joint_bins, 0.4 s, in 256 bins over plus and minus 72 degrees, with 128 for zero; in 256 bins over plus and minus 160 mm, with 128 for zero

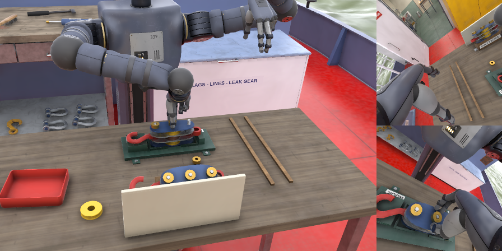R joints 103 15 -107 85 -39 84 79, 417 -1 94, -1 -1 -100, -95 30 0, 31, tips 15 24 125, 24 70 126, 6 70 125, -10 40 66, -22 39 60. L joints 123 68 -74 122 96 -101 55, 406 273 331, 0 0 -100, -100 0 0, 96, tips 15 12 123, 23 -106 124, 6 -106 125, -10 -40 66, -21 -39 60. Torso joints 638. Base. Camera 1387 -341 734, -78 32 -54, 35 93 4

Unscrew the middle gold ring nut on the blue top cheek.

143 149 112 161 123 66 199 83 128 128 128 128 128 128 128 128 128 128 128 128 128 128 128 128 128 128 128 128 128 128 255 128 128 128 128 128 128 128 128 128 128 128 128 128 128 128 128 128 128 128
